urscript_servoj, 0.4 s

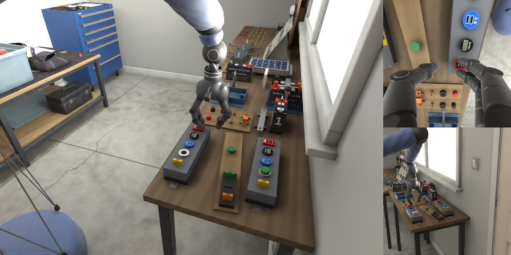R joints -46 119 21 100 -59 15 10, 675 -638 100, 0 1 -100, -35 94 1, 44, tips 0 -32 176, 15 34 179, -15 34 179. Torso joints 686. Base. Camera 59 -1063 585, 63 53 -56, 64 -77 0
servoj([-0.7983, 2.0713, 0.3740, 1.7455, -1.0288, 0.2556, 0.1738])
rq_move(181)
set_thumb([0.000, -0.032, 0.176])
set_index([0.015, 0.034, 0.179])
set_middle([-0.015, 0.034, 0.179])
set_torso([0.686])
set_base([0.000, 0.000, 0.0000])

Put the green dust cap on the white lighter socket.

servoj([-0.7688, 2.0449, 0.3093, 1.6100, -1.0319, 0.3064, 0.0308])
rq_move(206)
set_thumb([0.000, -0.025, 0.175])
set_index([0.015, 0.023, 0.177])
set_middle([-0.015, 0.022, 0.177])
set_torso([0.687])
set_base([0.000, 0.000, -0.0003])
